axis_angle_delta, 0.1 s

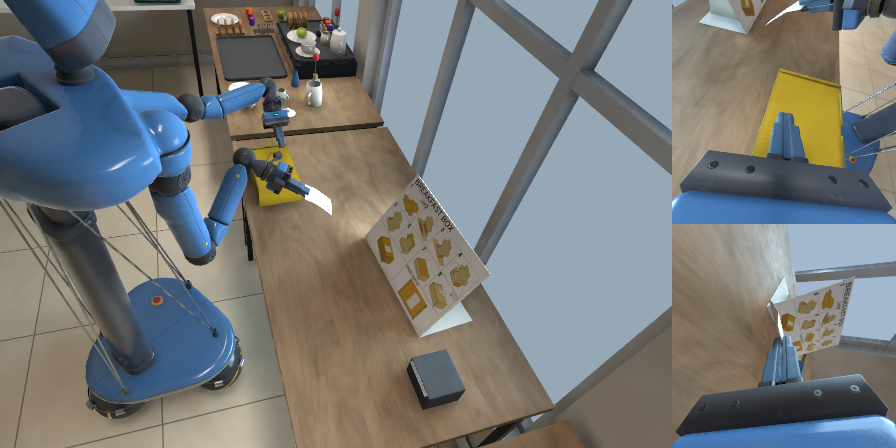R 496 -305 952, 46 -78 -41, 32 -29 90, 0. L 645 -44 926, -36 -72 -60, -89 45 0, 0. Base. Camera -327 -1016 1971, 56 39 -73, 65 -76 9

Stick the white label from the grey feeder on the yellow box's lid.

right position: 1.9 6.3 -0.2; rotation: -0.35 -0.52 0.78 5.1
left position: 0.0 0.0 0.0; rotation: 0.10 -0.02 -0.99 0.2; gripper: 0.0
base: 0.0 0.0 0.0
